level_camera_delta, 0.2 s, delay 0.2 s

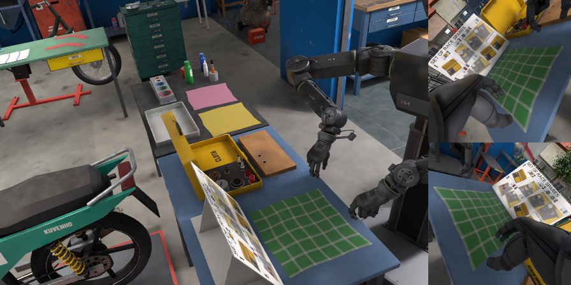R 290 875 1006, 1 100 1, -71 1 -70, 41, tips 12 13 105, 20 66 106, 5 66 106, -9 34 55, -18 34 49. L 373 876 781, 2 100 0, 100 -2 -6, 40, tips 13 -13 105, 20 -65 105, 5 -66 105, -8 -34 56, -18 -33 50. Base. Camera 993, -7 57 82, 99 12 0

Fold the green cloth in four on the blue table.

R505576507503499497499t500500500i500500500m500500500l500500500 L513577493500499496501t500500499i500500500m500500500r500500501l500500499 B500500500
